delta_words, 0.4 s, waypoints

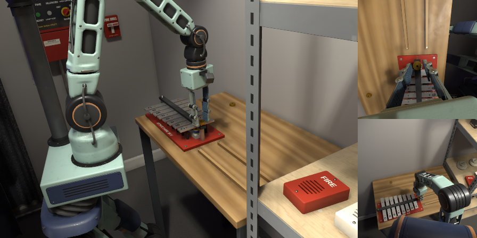R 28 476 974, 1 100 0, -77 0 -64, 36. Base. Camera 577, -4 44 90, 99 10 0

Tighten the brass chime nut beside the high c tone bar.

R left 1 away 1 ccw 51 B500500500
